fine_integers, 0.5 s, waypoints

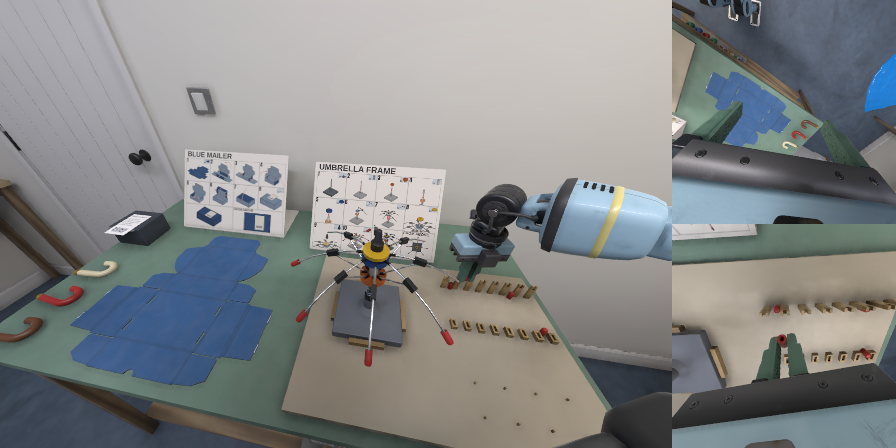R 489 -421 921, 0 -1 -100, -20 -98 1, 11. L 371 466 1292, 0 0 -100, 0 100 0, 110. Base. Head -12 36. Camera 185 -19 1359, 79 -17 -59, -21 -98 0
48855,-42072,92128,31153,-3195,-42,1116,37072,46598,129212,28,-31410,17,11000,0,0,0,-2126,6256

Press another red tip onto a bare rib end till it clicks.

45005,-38750,95612,29441,9619,-574,552,37115,46625,129215,28,-31408,17,11000,0,2,0,-2123,6255
